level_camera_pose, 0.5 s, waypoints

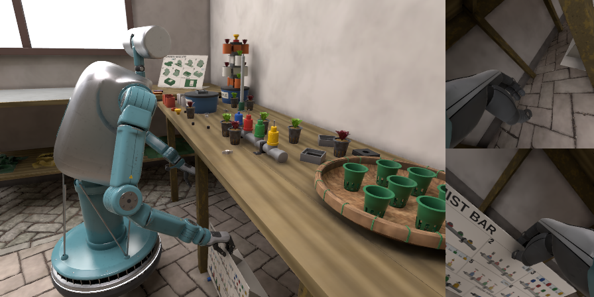R 19 771 869, 27 96 9, 91 -29 30, 0, tips 14 40 124, 23 51 125, 6 52 125. L -160 723 1365, 17 99 -3, -98 17 12, 33, tips 15 -23 124, 24 -71 126, 6 -71 126. Base. Camera 1078, 0 34 94, 100 -1 0
R505693467527596509591471530000t500500500i500500500m500500500 L460681591517599497402517512033t500500500i500500500m500500500 B500500500

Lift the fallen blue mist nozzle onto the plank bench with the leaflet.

R507688464515599507590484540000t505529486i496484492m499483488 L460681591517599497402517512034
